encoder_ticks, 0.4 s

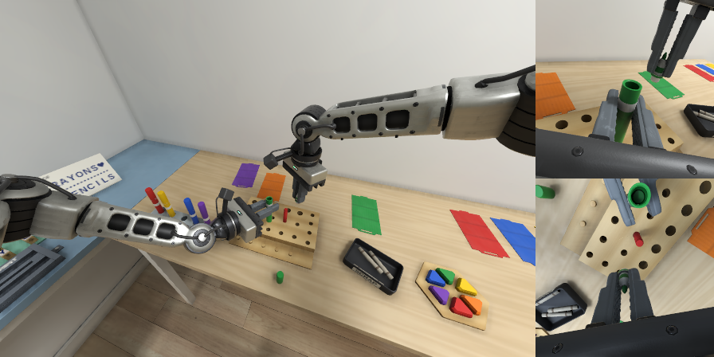R joints 105 16 -115 84 -72 71 -61, 477 -51 158, 0 0 -100, 83 55 0, 11. L joints 73 43 -117 112 -57 -36 -51, 465 23 128, 67 -73 -15, -74 -68 1, 17. Torso joints 432. Base. Head 5 40. Camera 125 7 515, 76 6 -64, 8 -100 0
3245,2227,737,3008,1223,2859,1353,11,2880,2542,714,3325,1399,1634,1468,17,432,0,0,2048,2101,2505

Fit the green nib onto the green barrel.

3274,2109,789,2941,1273,2911,1406,0,2880,2542,714,3325,1399,1634,1468,0,432,0,0,2048,2101,2505
